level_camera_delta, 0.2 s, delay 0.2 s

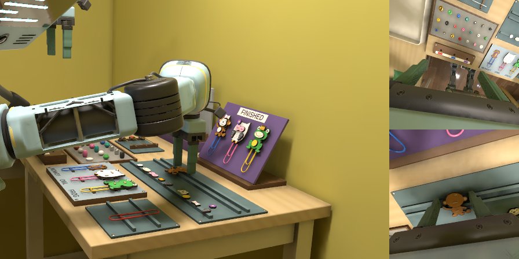R -8 331 1167, 0 100 1, 48 1 -88, 62. L -363 82 1339, 0 100 0, 57 0 -82, 110. Base. Camera 346, 1 20 98, 100 -5 0

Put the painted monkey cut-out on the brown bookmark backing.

R500503500500500500500 L500500500 B500500500
